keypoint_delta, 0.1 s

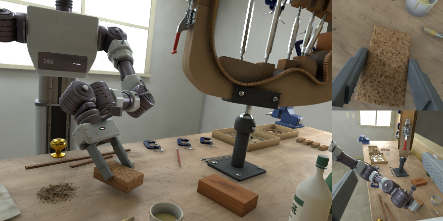R -439 -152 658, 92 7 38, 38 -34 -86, 104. L -82 281 568, 62 68 -39, -53 0 -85, 61. Camera 326, 2 20 98, 99 -12 0

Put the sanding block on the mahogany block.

R500500500500500501500499501 L532465500513498512498498499
